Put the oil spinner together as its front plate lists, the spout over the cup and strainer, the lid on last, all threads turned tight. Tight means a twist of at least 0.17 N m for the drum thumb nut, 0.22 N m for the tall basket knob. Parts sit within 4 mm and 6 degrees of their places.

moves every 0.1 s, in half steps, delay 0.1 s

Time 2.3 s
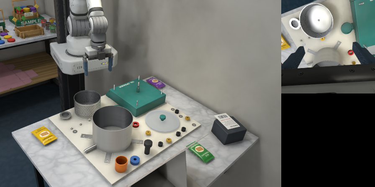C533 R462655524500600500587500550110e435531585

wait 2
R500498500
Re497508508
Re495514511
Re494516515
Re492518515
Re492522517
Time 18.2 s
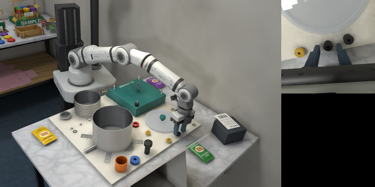C533 R565712489499600500582501557037e495639549

hold
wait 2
R500500500500500500478
R500498500
hold
hold
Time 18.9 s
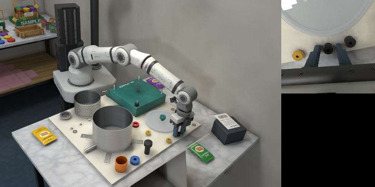C533 R565714489499600500582501557033e495640549

hold
hold
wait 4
R497474506
R490450515
R469440541
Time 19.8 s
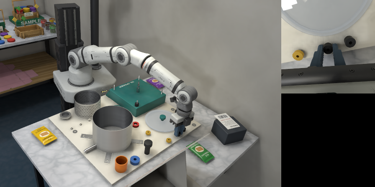C533 R564712490499600500582501557020e495639549

R448450564
R436462579
R434474583
R430480583
R428480580
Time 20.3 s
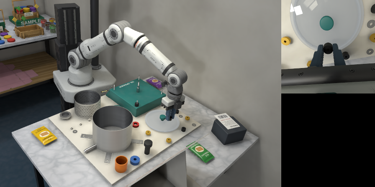C533 R552701506500600499582501557020e483612561

R425480578
R423482576
R419482573
R417482571
R418482567
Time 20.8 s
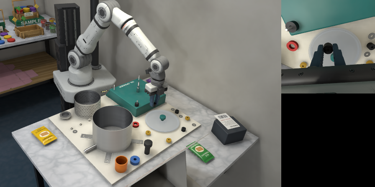C533 R532696526500600499582501557020e467593576

R416480565
R412480560502502500500
R409480558
R407482554
R407482552
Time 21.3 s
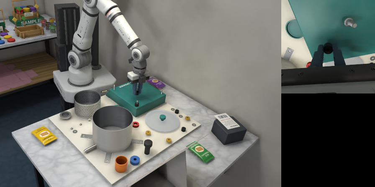C533 R512692542500600500582500557020e447582591

R406482549
R408482546
R421484537
R440488527
R468492516
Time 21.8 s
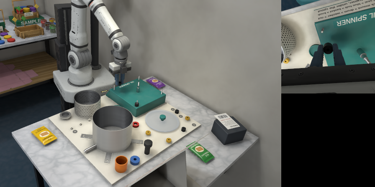C533 R485687556500600500583500556020e426578607

hold
hold
hold
R497510508
R492520515
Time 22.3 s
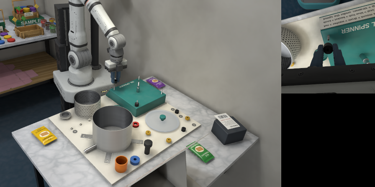C533 R481686558500600500582500557020e423578610

R494522513
R498516504
R500514500
R500512500
hold
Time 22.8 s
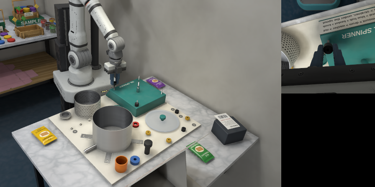C533 R480691560500600500583500556020e424578609

hold
hold
R500518500
R500536500
R500540500
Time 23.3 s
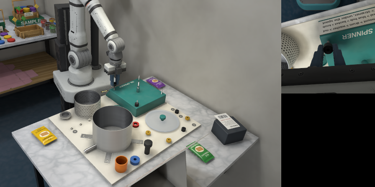C533 R480693560500600500582500557020e425578608

R500530500
R500514500
R500504500
hold
hold
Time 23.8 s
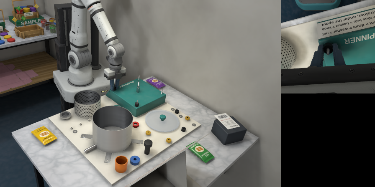C533 R480699560500600500582500557020e429578605

R500500500500500500517
hold
hold
hold
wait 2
R500490500
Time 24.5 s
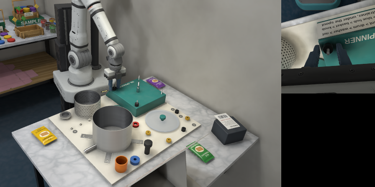C533 R480699560500600500582500557037e429578605

R500470500
R502452498
R509442495
R528450481
R559468461
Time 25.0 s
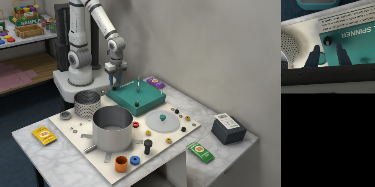C533 R482689559500600500583500557037e424578609

R583492445
R591510440
R591518442
R591520442
R591522442
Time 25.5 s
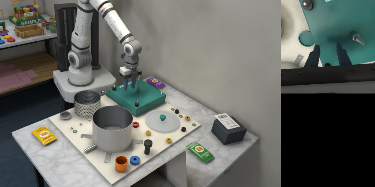C533 R501688546499600500583500556037e440580596

R589522442
R590520440
R590520440
R591522442
R591522442498502500500
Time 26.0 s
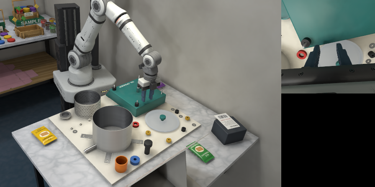C533 R527694529499600500583500557037e461589580

R590520440
R589520442
R589520442
R591520442
R589520442500500498500
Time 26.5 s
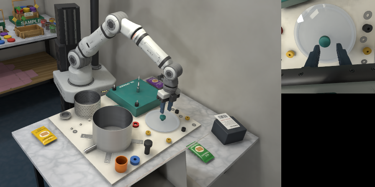C533 R551699514499600500583501556037e480606567

R591520440
R583518445
R568516455
R543508473
R519502488
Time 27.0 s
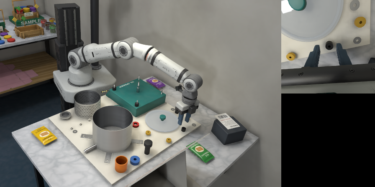C533 R572704500499600500583500556037e497634556

hold
hold
hold
R498520498
R496540496
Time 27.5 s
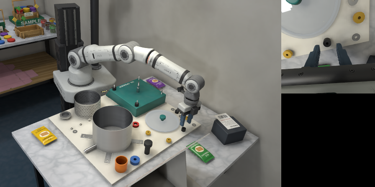C533 R573705500500600500583500556037e499639554

R496548496
R498538498
R500522502
hold
hold
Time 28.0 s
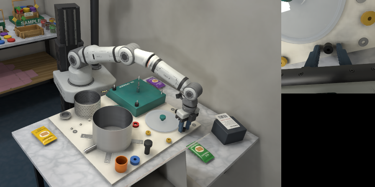C533 R573714499500600500583500556037e499641554

hold
hold
R500498500500500500478
hold
hold
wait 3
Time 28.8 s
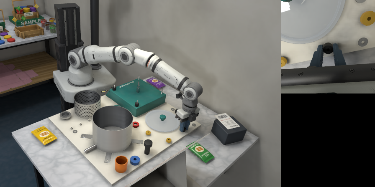C533 R573714499500600500583500556021e499641554

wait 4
R498472502
R495442509
R486422533
R475424558
R465440578
